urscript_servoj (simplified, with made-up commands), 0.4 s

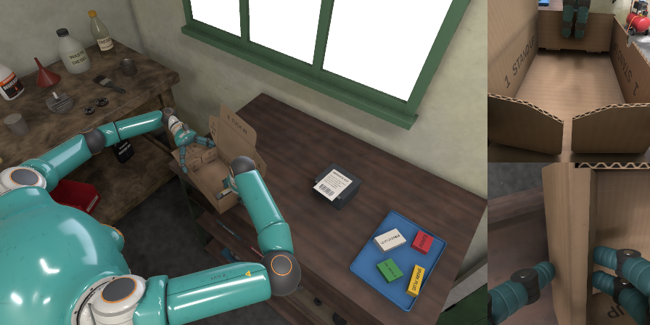R joints 94 62 -62 103 88 -73 -17, 543 -112 860, 14 29 -95, 18 93 31, 29, tips 0 -20 143, 12 27 146, -12 26 146. L joints 78 49 -46 59 140 -78 -1, 585 94 866, -17 -94 -31, -98 18 -1, 126, tips 0 79 143, 12 -79 143, -12 -78 144. Torso joints 394. Base. Camera 111 -556 1735, 48 45 -75, 64 -76 -4
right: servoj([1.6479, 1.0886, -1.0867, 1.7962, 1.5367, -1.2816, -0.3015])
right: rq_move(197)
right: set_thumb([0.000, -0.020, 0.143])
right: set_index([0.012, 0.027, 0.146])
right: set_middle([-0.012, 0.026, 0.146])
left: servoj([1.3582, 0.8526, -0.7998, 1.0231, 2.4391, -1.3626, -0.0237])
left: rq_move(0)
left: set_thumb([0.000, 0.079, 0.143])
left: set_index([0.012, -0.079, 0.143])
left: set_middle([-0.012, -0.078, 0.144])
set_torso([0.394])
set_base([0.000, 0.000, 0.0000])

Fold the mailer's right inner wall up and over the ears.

right: servoj([1.6432, 1.0932, -1.0851, 1.7953, 1.5424, -1.2831, -0.3100])
right: rq_move(239)
right: set_thumb([0.000, -0.011, 0.141])
right: set_index([0.012, 0.014, 0.144])
right: set_middle([-0.012, 0.012, 0.144])
left: servoj([1.3485, 0.8465, -0.8029, 1.0178, 2.4311, -1.3585, -0.0387])
left: rq_move(1)
left: set_thumb([0.000, 0.054, 0.150])
left: set_index([0.012, -0.059, 0.150])
left: set_middle([-0.012, -0.055, 0.152])
